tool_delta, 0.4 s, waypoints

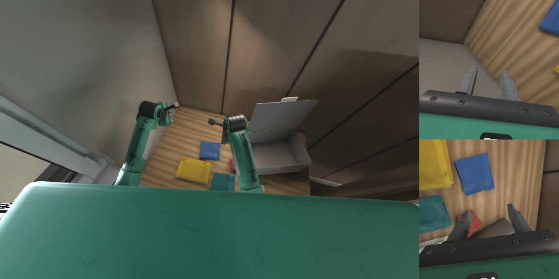R 78 630 413, -10 94 33, 14 -32 94, 66. L -219 597 524, 11 82 57, 19 54 -82, 42. Base. Head 3 58. Camera 1702, 0 85 53, 100 0 0

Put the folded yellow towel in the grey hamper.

R590390581507491503500 L500500500 E499500
